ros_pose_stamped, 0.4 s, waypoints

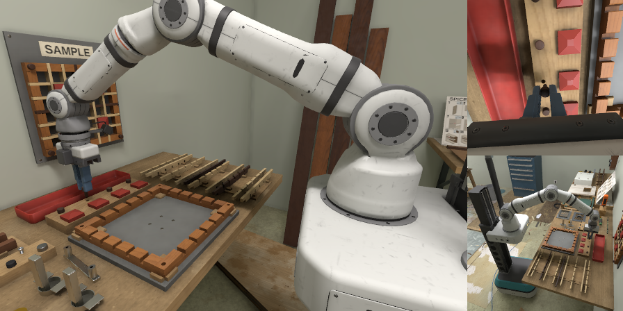R 751 41 67, 0 0 -100, -99 13 0, 14. Base. Camera 163 481 361, 31 -90 -31, -94 -33 1
pose: {position: {x: 0.7507, y: 0.0406, z: 0.0675}, orientation: {x: -0.658, y: 0.753, z: -0.002, w: 0.000}}
gripper: {position: 0.0136}
base: {forward: 0.0000, left: 0.0000, turn_left: 0.000}

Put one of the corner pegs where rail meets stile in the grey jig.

pose: {position: {x: 0.6793, y: 0.1123, z: 0.0847}, orientation: {x: -0.658, y: 0.753, z: -0.002, w: -0.001}}
gripper: {position: 0.0005}
